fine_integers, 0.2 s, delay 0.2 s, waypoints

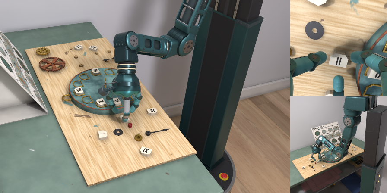R 482 24 46, 0 0 -100, -61 -79 0, 44, tips 0 -30 152, 26 15 153, -26 15 152. Base. Camera 1219 749 889, -61 -53 -60, -70 71 9
48248,2356,4614,29717,-10190,-35,4402,0,-3039,15222,2620,1513,15253,-2623,1514,15240,0,0,0

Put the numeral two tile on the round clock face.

48191,2348,4252,29760,-10221,-42,4364,0,-2975,15216,2576,1491,15250,-2627,1528,15235,1,2,-8
